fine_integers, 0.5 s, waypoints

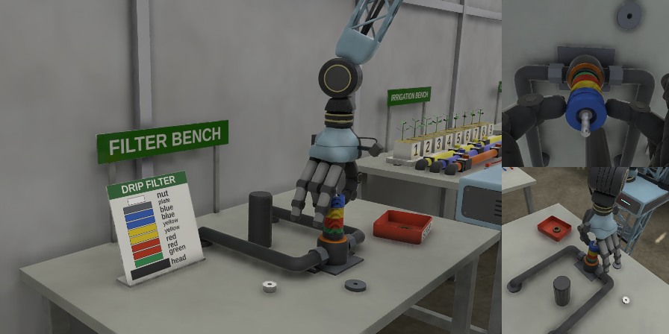R 441 231 130, 0 0 -100, -5 100 0, 43, tips 0 -34 157, 30 100 175, 0 32 159, -30 96 176. Camera -202 1107 448, 70 -68 -21, -69 -72 1
44060,23075,13040,-741,31405,-3,4250,0,-3365,15705,3034,9957,17480,0,3215,15922,-3034,9568,17575

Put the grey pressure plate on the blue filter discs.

44060,23103,14204,-744,31400,2,4235,0,-3420,15791,3034,12155,15934,0,2923,15855,-3034,12159,15963
